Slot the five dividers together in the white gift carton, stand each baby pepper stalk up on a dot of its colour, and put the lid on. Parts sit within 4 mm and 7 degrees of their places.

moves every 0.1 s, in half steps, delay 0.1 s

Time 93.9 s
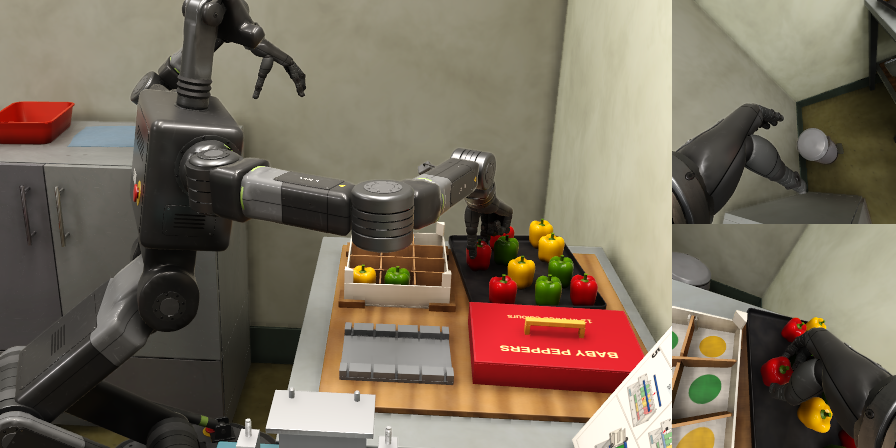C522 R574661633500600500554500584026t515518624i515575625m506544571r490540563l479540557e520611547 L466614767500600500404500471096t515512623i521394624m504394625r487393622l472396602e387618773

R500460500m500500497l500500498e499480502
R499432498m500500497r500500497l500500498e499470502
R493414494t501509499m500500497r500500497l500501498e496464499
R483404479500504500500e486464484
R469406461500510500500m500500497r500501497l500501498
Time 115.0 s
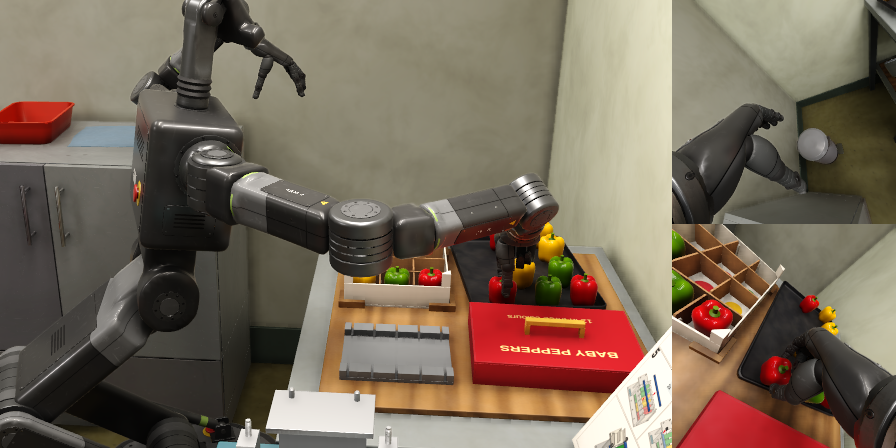C522 R579661592500600500507500600027t515518625i515575625m506544573r490540565l479540559e511616536 L466614767500600500404500471096t515512623i521394624m504394625r487393622l472396602e387618773

R501496498t501510499i501490499m500500497r500500497
R501480498m500500497r500500497l500500498
R500458500m500500497l500500498
R498426501500502500500t500509498m500500497r500500497l500501498
R491404504500504500500
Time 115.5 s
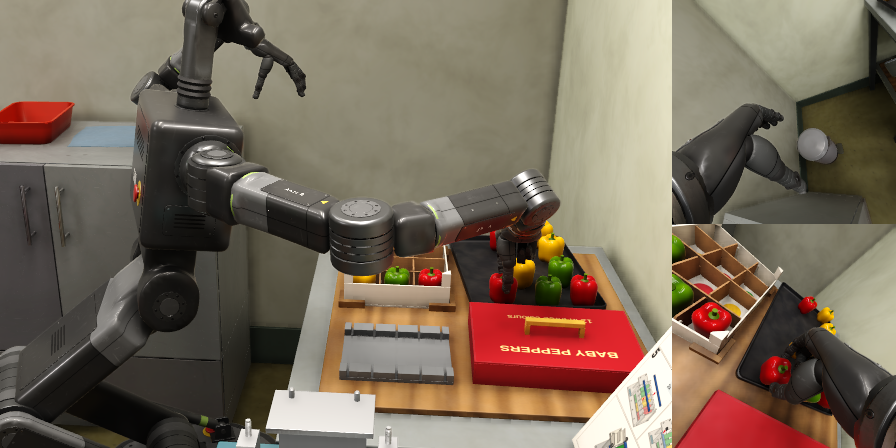C522 R579656592500600500508500600026t515518625i515574626m506544568r490540561l479540555e511614536 L467614767500600500404500471096t515512623i521394624m504394625r487393622l472396602e387618773

R467400514500514500500m500500497r500501497l500501498
R443412528500526500500e469468469
R424436538500536500500m500500497l500501498
R414460541500540500500m500501498r499501498l500501498
R412482543501542502500
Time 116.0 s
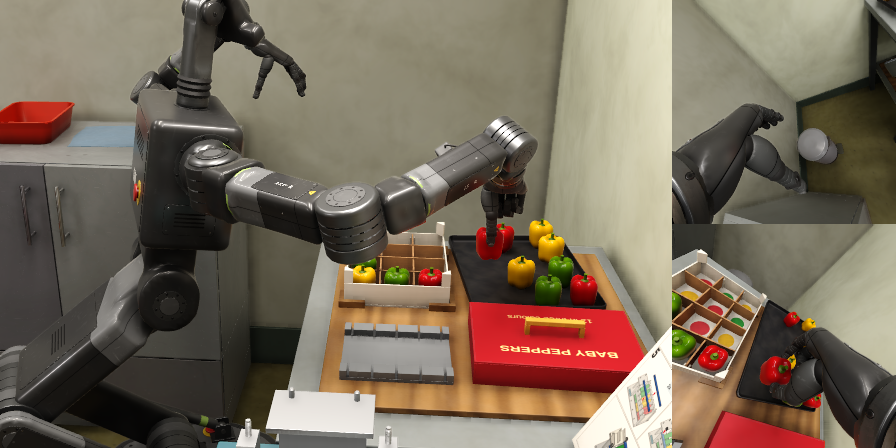C522 R568636598501600500526500596026t515518624i515574626m506544564r491541557l478541552e504608529 L466614767500600500404500471096t515512623i521394624m504394625r487393622l472396602e386617773

R413490545501542502500
R413498545502542501500r500502499
R412504545502542501500
R412510545501542502500
R416518542501540502500
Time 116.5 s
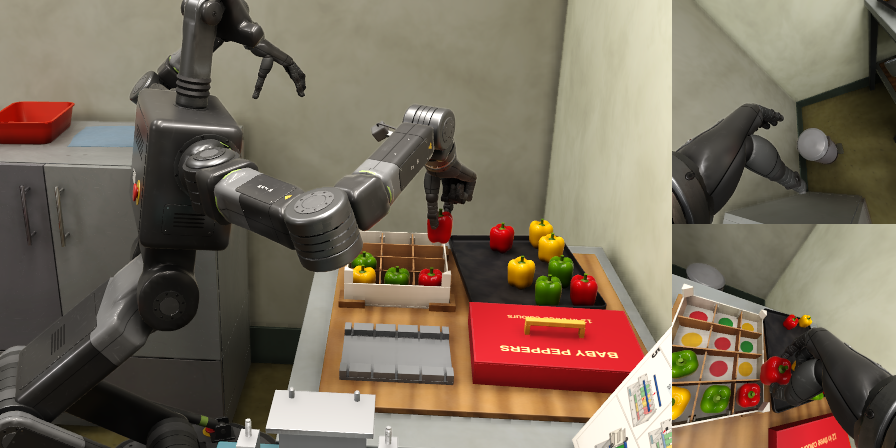C522 R546635609501600500559500581026t515518624i515574626m506545563r490543556l478542551e496607523 L466614767500600500404500471096t515512623i521394624m504394625r487393622l472396602e386618773

R430532537499534502500
R447542527499526502500
R469540516501516502500
R486532507
R498518499500502500500
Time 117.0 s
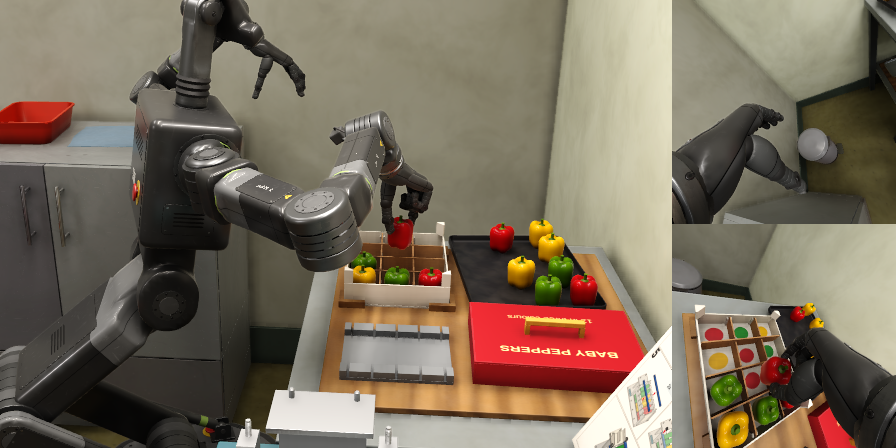C522 R533643617500600500575500566026t515518624i515574626m506545563r490543556l478542551e497608524 L466614767500600500404500471096t515512623i521394624m504394625r487393622l472396602e386618773

R501508498
hold
hold
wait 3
R502498499
hold
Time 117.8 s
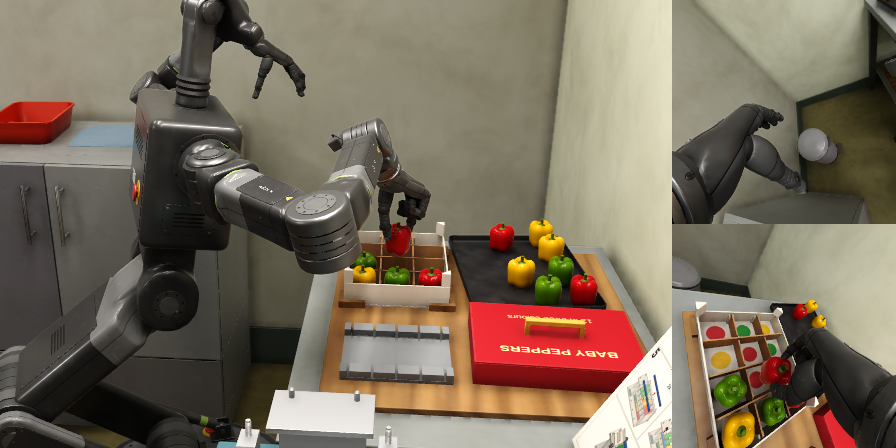C522 R533645616500600500576500565026t515518624i515574626m506545563r490543556l478542551e497609524 L466614767500600500404500471096t515512623i521394624m504394625r487393622l472396602e386618773

R502500499
hold
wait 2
R499512498
R497528495
R497540495
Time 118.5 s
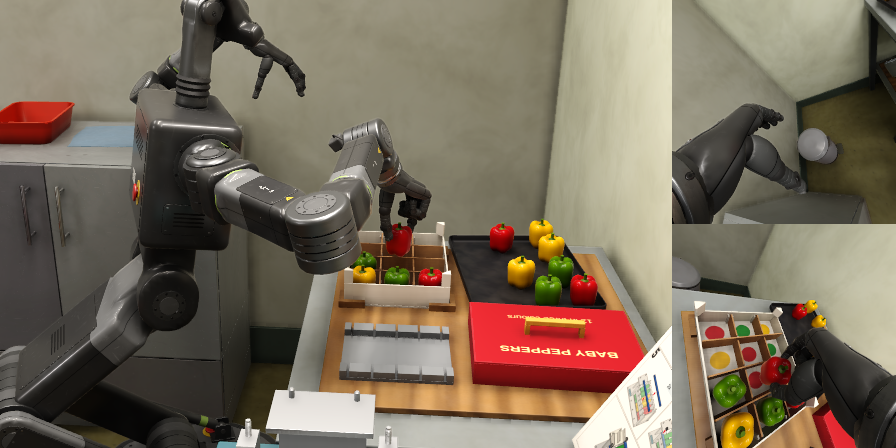C522 R533647616500600500576500565026t515518624i515574626m506545563r490543556l478542551e497610524 L466614767500600500404500471096t515512623i521394624m504394625r487393622l472396602e386618773

R499542498e493506494
R500544500e497502497
R500542500e498506499
R500538500
R499530498
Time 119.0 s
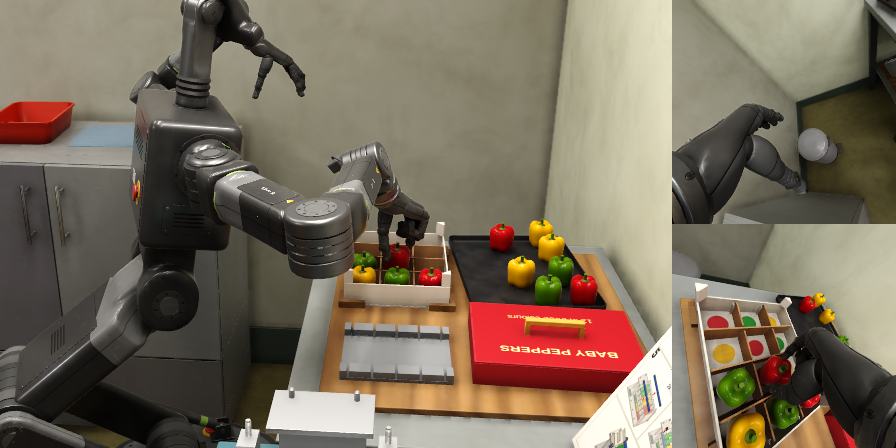C522 R532658616500600500576500565026t515518624i515574626m506545563r490543556l478542551e496611523 L466614767500600500404500471096t515512623i521394624m504394625r487393622l472396602e386617773

R501516498
hold
hold
hold
R500500500t501504500i500495499
Rt500499500i500499500
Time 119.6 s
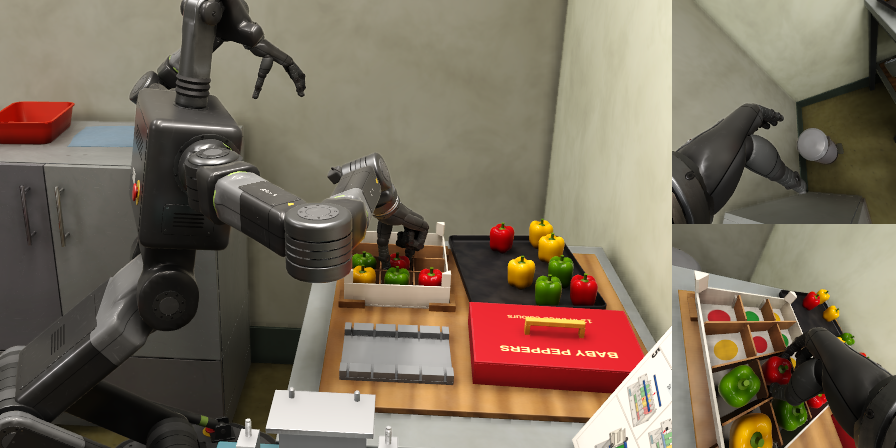C522 R532661616500600500576500565026t515518624i515574626m506545563r490543556l478542551e496612523 L466614767500600500404500471096t515512623i521394624m504394625r487393622l472396602e386617773

Ri500501500
Rt500499500i500502500
Rt500499500i500503500
Rt500498500i500503500
Rt500498500
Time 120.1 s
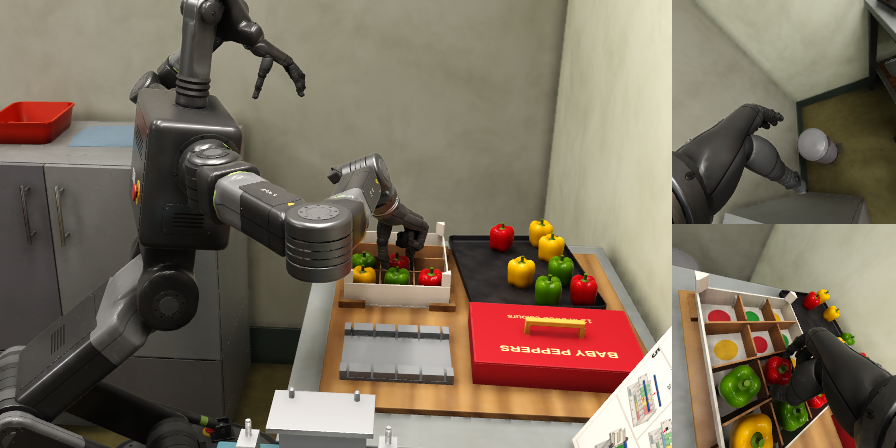C522 R532661616500600500576500565030t515516624i515577626m506545563r490543556l478542551e496612523 L466614767500600500404500471096t515512623i521394624m504394625r487393622l472396602e386617773

R501496498t500497500
R501480498
R502460499
R515432498t500500499i500501500m500499502r500499502l500499501
R535420499t500502500m500499506r500498504l501498503
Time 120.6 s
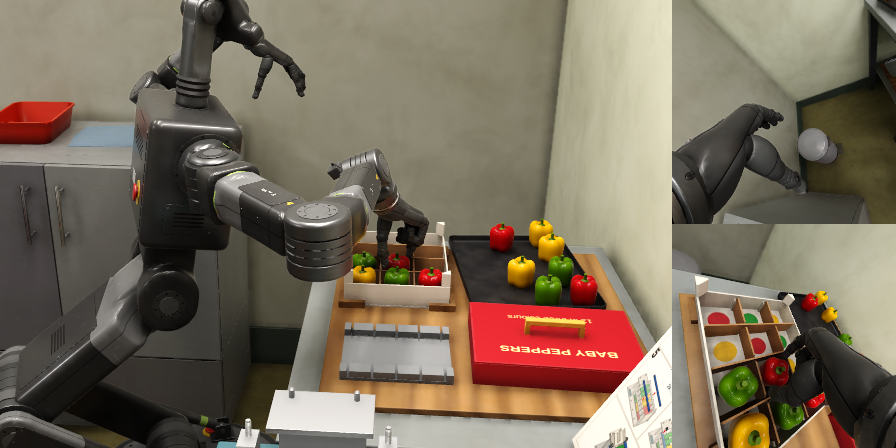C522 R533656616500600500576500565034t515513624i515579626m506545563r490543556l478542551e496611523 L466614767500600500404500471096t515512623i521394624m504394625r487393622l472396602e386617773

R569428498i500500499m500498507r500497505l501497504
R598450497i500499500m500499507r500499506l501499505
R617470494m500500505e536486528
R624484494m500501504r500500502l500499503
R624494494501500498500r500500502l500500502
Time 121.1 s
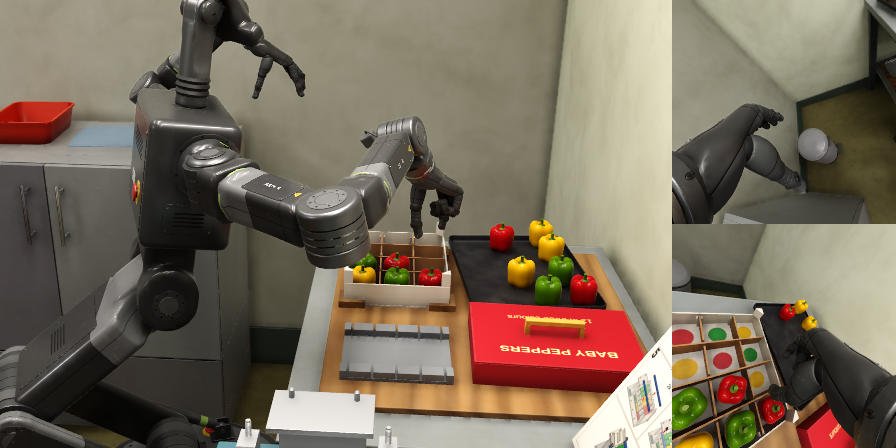C522 R553643615499600500576501565031t515515624i515578626m506543572r490541563l479540557e504607529 L466614767500600500404500471096t515512623i521394624m504394625r487393622l472396602e386618773

R622500493r500500502l500500502
R620508493501498498500
R618514492r500500502
R601524494e538504545
R580530496e528504536
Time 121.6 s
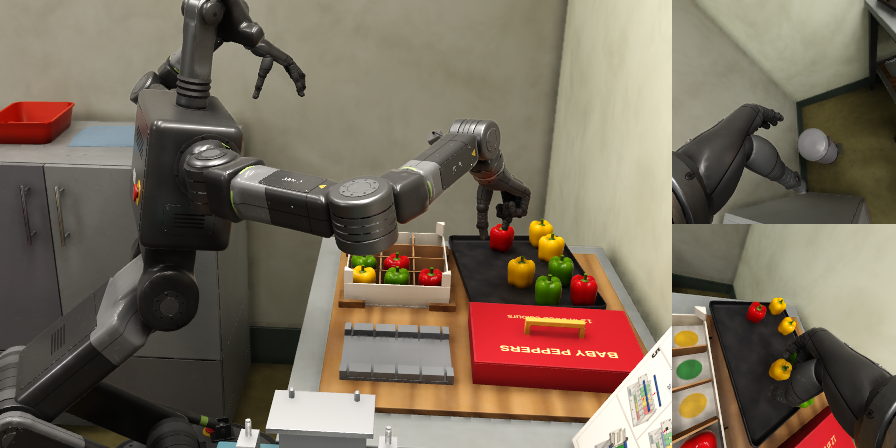C522 R583644614499600500575501566031t515515624i515578626m506544574r490541565l479539559e515608541 L466614767500600500404500471096t515512623i521394624m504394625r487393622l472396602e386618773

R547532496
R521528497
R505518497
hold
hold
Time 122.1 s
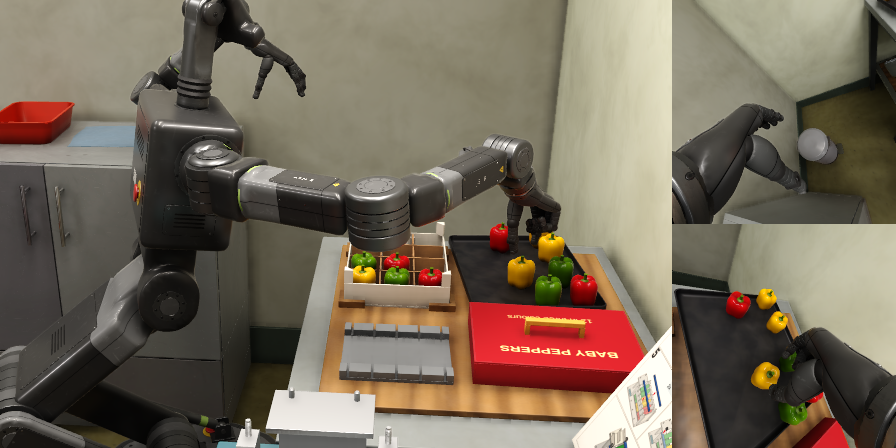C522 R592650613500600500575500566031t515515624i515578626m506544574r490541566l479539559e517609544 L467614767500600500404500471096t515512623i521394624m504394625r487393622l472396602e387618773

hold
hold
hold
R496498499
hold
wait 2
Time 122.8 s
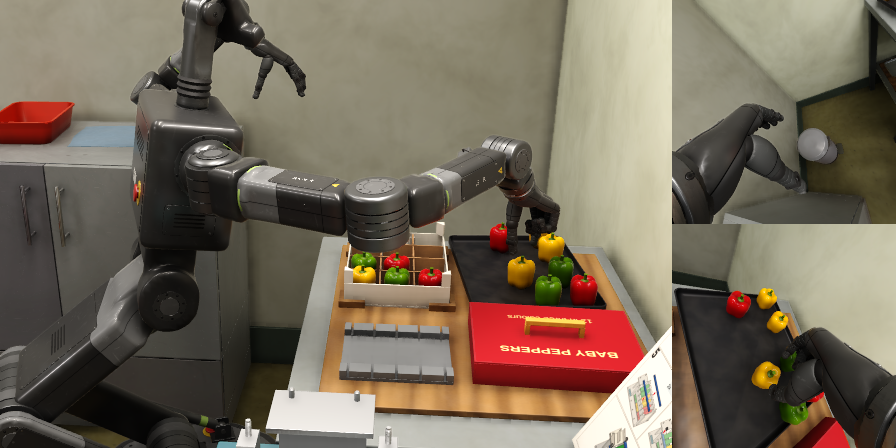C522 R592650613500600500575500566031t515515624i515578626m506544574r490541566l479539559e517609544 L466614767500600500404500471096t515512623i521394624m504394625r487393622l472396602e387618773

R498512499
R500526500
R500538500
R500538500
R498534499
R499526498
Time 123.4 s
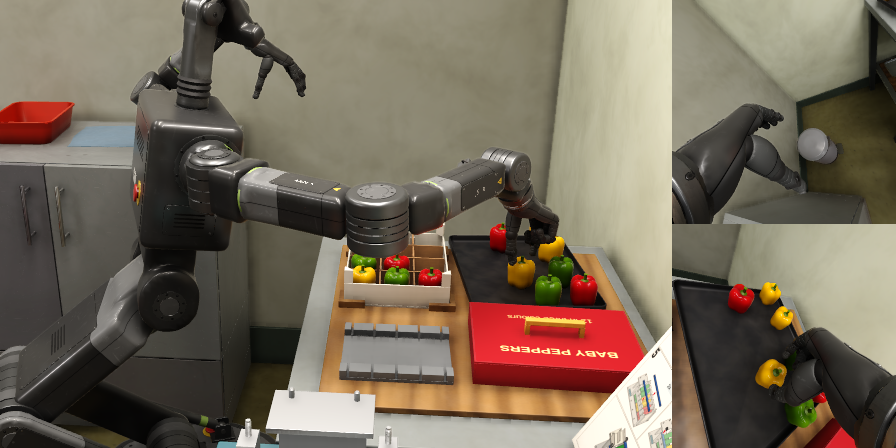C522 R592658613500600500575500566031t515515624i515578626m506544574r490541566l479539559e517613544 L467614767500600500404500471096t515512623i521394624m504394625r487393622l472396602e387618773

R499514498
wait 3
R498500499t500505500i500494500
hold
R499500498t500501500i500499500
R499500498t500504500i500495499m500500499r500500499
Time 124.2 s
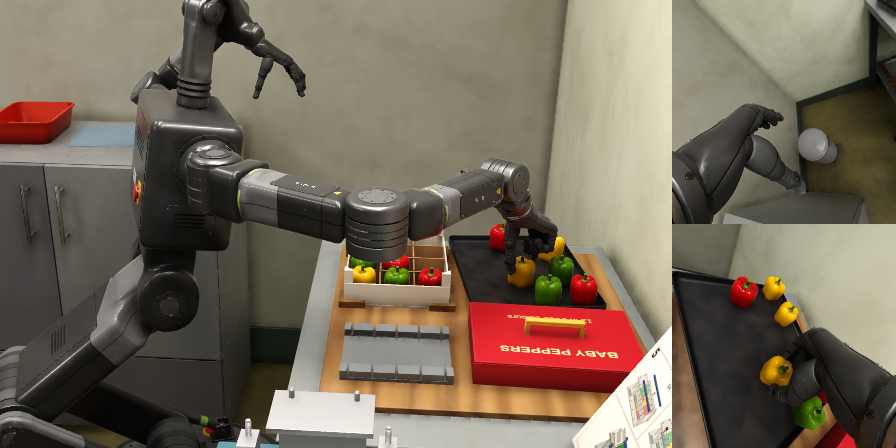C522 R592661613500600500575500566029t515516624i515577626m506544574r490541566l479539559e517613544 L466614767500600500404500471096t515512623i521394624m504394625r487393622l472396602e386618773

Rt501509499i501491498m500500497r500500497l500500497
Rl501500497
Rt501510499i501491499m500500497r500500497
R499496498m500500497r500500497l501501498
R498482499m500500497l501501498
R500462500m500500497r500500497l500500498
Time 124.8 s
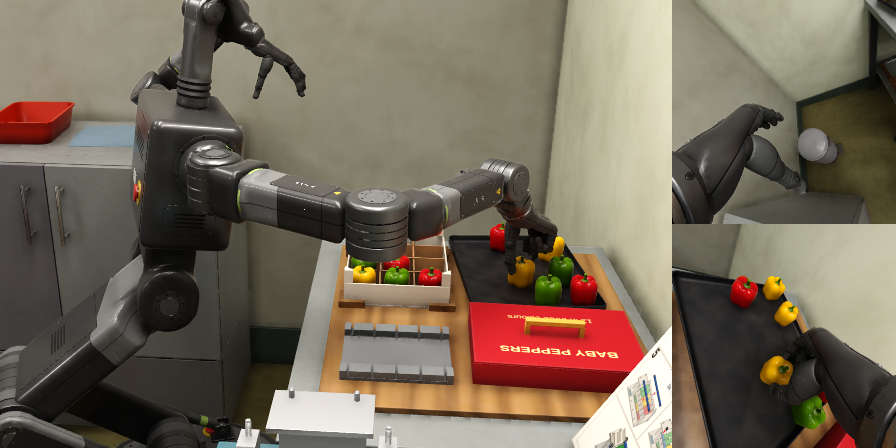C522 R592660613500600500575500566027t515518625i515575626m506544569r490541561l479540555e517613543 L467614767500600500404500471096t515512623i521394624m504394625r487393622l472396602e387618773

R500432500m500500497r500500497l500500498
R494412498e499464502
R473400501m500500497r500501497l500501498
R448406501
R421428502
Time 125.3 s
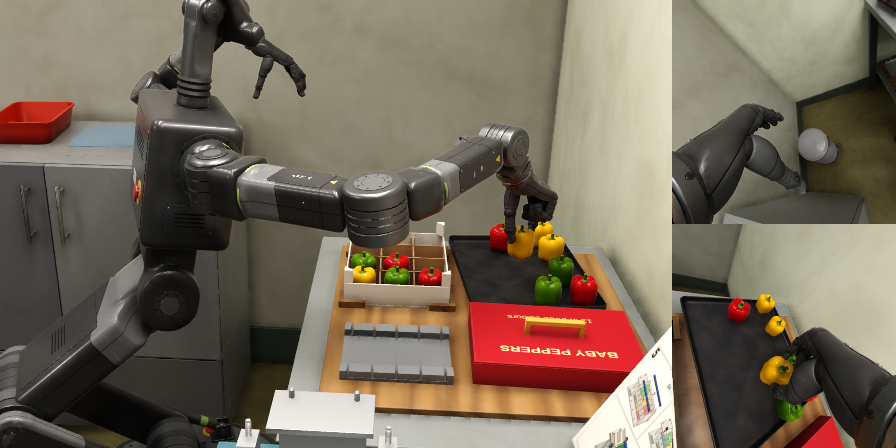C522 R587641614500600500575500566027t515518625i515575626m507544565r491541557l479541552e516606542 L467614767500600500404500471096t515512623i521394624m504394625r487393622l472396602e386618773

R401454500t500509499m500501498r499501499l500501499
R387478503500502500500
R387494503e457496453
R389510504
R396522503
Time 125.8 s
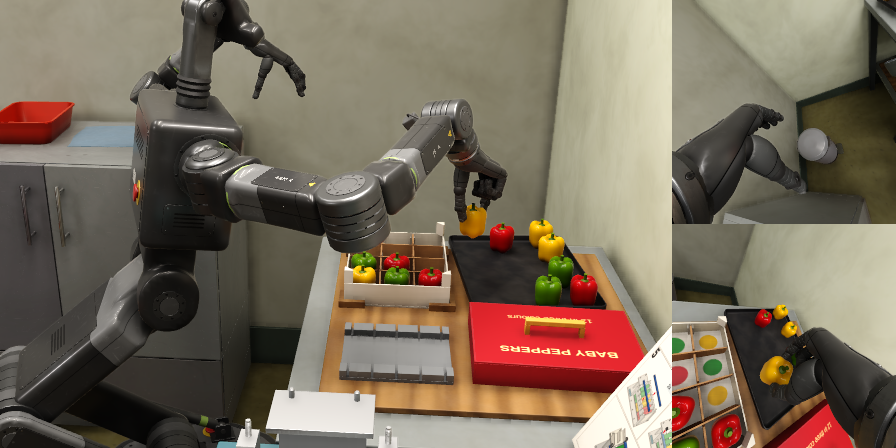C522 R561635615501600500576499565027t515518625i515575626m507545563r490542557l478542551e506605531 L466614767500600500404500471096t515512623i521394624m504394625r487393622l472396602e386618773

R417534503
R444544502
R471542501
R488532499
R498518499
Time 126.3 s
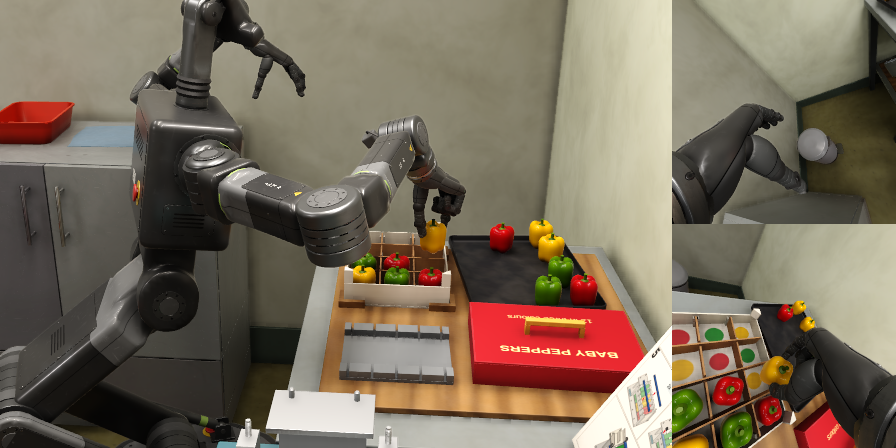C522 R548644615501600500576499565027t515518625i515575626m507545563r490542557l478542551e501608527 L466614767500600500404500471096t515512623i521394624m504394625r487393622l472396602e386618773

hold
hold
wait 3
R502498499
hold
hold
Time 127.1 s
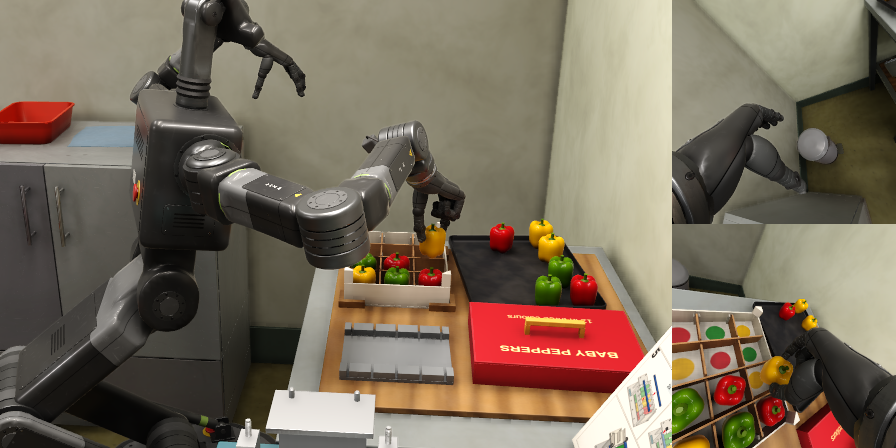C522 R548645615500600500576500566027t515518625i515575626m507545563r490542557l478542551e501608527 L466614767500600500404500471096t515512623i521394624m504394625r487393622l472396602e386618773

hold
R497514497
R495528497500502500500
R495540497
R499542498
R501546498
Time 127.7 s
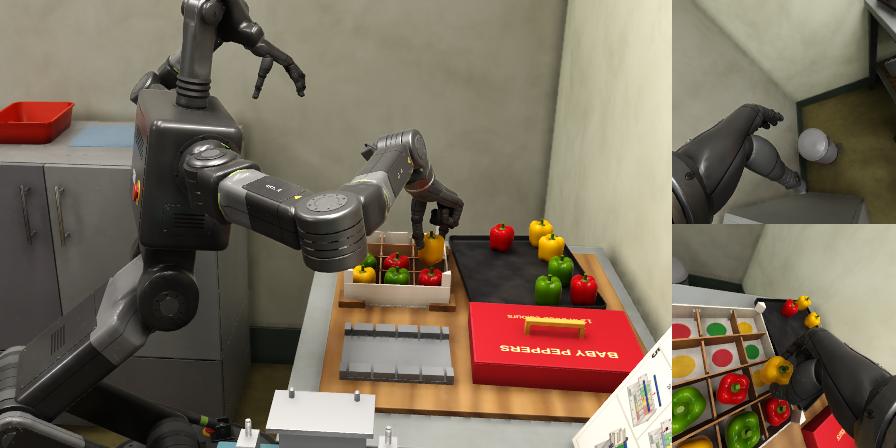C522 R548651615500600500576500565027t515518625i515575626m507545563r490542557l478542551e500610526 L466614767500600500404500471096t515512623i521394624m504394625r487393622l472396602e386618773

R500544500
R500536500
R498528499
R501516498
hold
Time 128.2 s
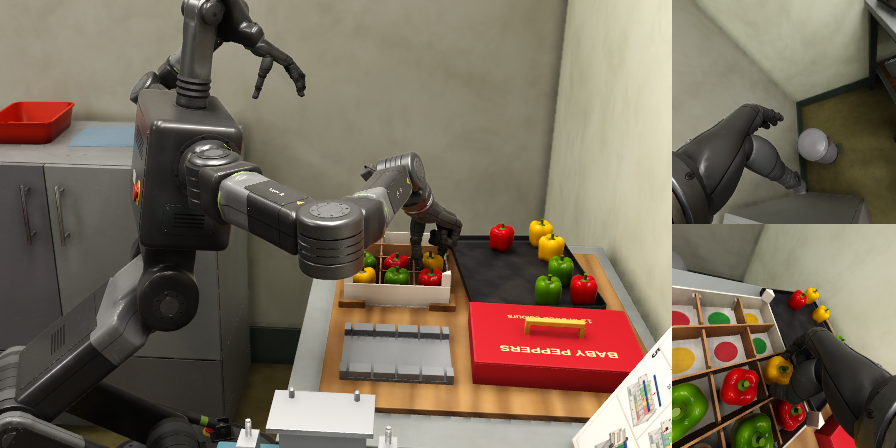C522 R548660615500600500576500565027t515518625i515575626m507545563r490542557l478542551e500612526 L466614767500600500404500471096t515512623i521394624m504394625r487393622l472396602e386618773

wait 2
R500500500t500504499i500495499
Rt500499500i500499500
Ri500501500
Rt500499500i500502500
Rt500498500i500502500
Ri500502500
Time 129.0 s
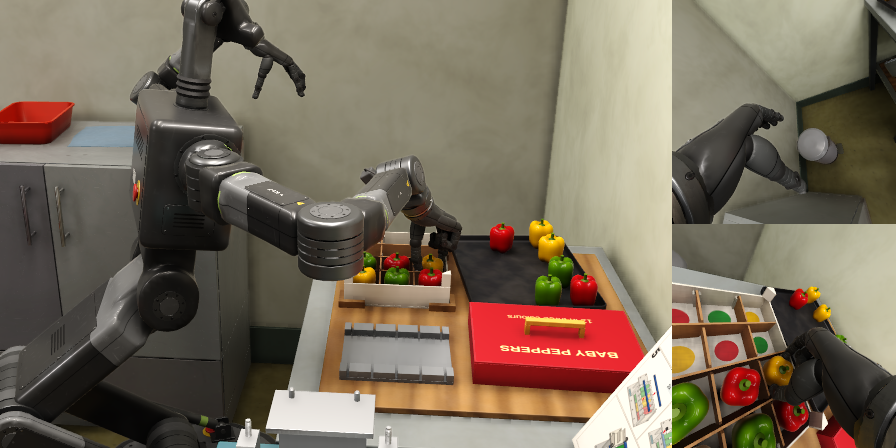C522 R548661615500600500576500565030t515516625i515578626m507545563r490542557l478542551e500613526 L466614767500600500404500471096t515512623i521394624m504394625r487393622l472396602e386618773

Rt500498500
R501498498t500498500
R499482498
R502460501t500497500e502484501
R513432506500504500500t500499500m500500502r500499501l500499501e512476509
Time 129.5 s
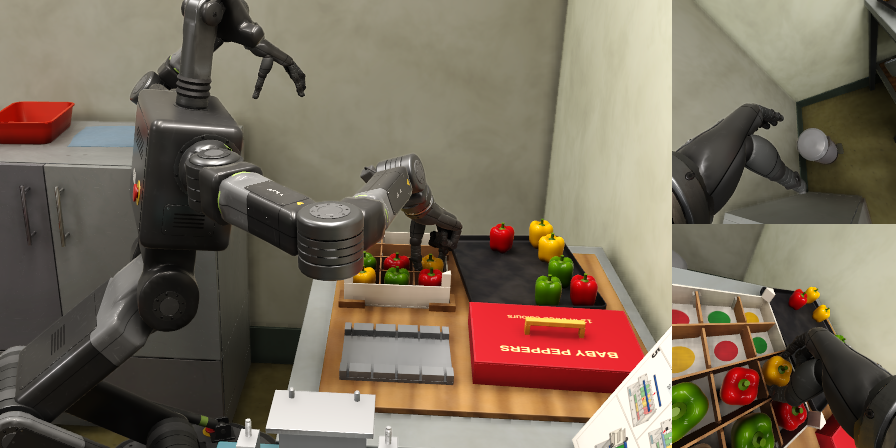C522 R548658615500600500576500565033t514514624i515579626m507545563r490542557l478542551e500612526 L466614767500600500404500471096t515512623i521394624m504394625r487393622l472396602e387618773

R532418513500510500500t500501500m500499506r500500503l500498504e527470524
R561426527500522500500t501502500m500498507r500499504l500499503e548472544
R589450538500532500500m500499507r500499507l501498503e565472565
R608470545500538500500m500500506l501499504e572478579
R612482546500540500500r500499505l501499504e568480586
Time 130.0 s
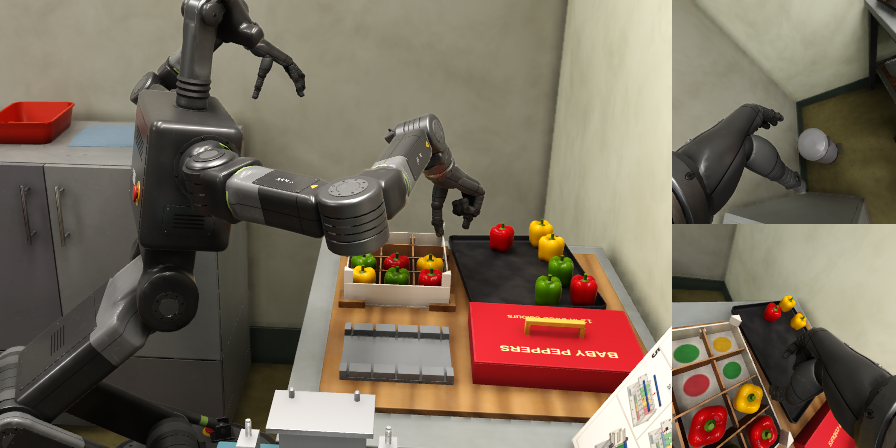C522 R564643622500600500587500549031t515515624i515579626m507543572r490540563l478539556e512605538 L466614767500600500404500471096t515512623i521394624m504394625r487393622l472396602e387618773

R612492546500542500500r500500502l500501503e563482591
R614496547501542498500r500500501l500500502
R614502547501542498500
R612504546501540498500
R610510544499540498500
